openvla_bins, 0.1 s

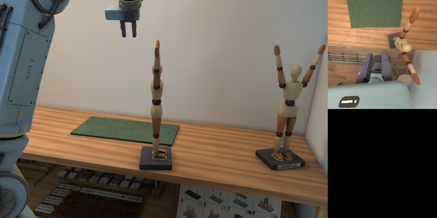R -103 -251 896, -1 71 71, 100 1 0, 22. Camera 541, 2 -94 -34

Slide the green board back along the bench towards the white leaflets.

118 133 139 126 125 126 0
